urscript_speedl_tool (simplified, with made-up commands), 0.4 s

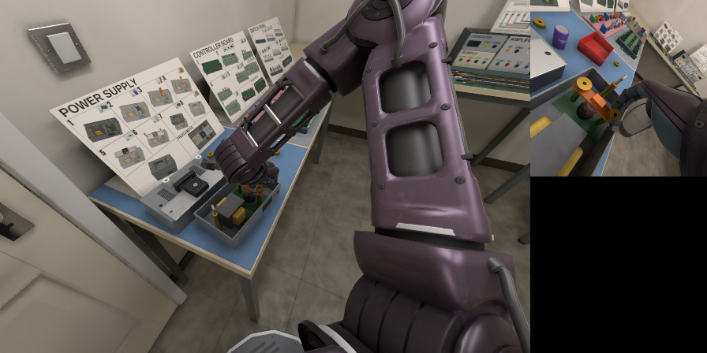R -16 400 349, 0 100 0, 43 0 90, 17, tips 13 24 104, 20 54 105, 6 54 104, -8 34 51, -18 33 47. Base. Head -31 46. Camera 482, 0 72 70, 100 0 0

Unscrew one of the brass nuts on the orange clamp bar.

speedl(in_tool([0.001, -0.002, 0.001, 0.01, -0.01, -1.72]), a=5)
rq_move(250)
set_thumb([0.001, 0.013, -0.005])
set_index([-0.001, -0.003, -0.001])
set_middle([0.000, -0.006, -0.002])
set_ring([0.000, 0.001, -0.006])
set_little([-0.001, 0.000, -0.003])
set_base([0.000, 0.000, 0.000])
set_head([0.00, 0.00])
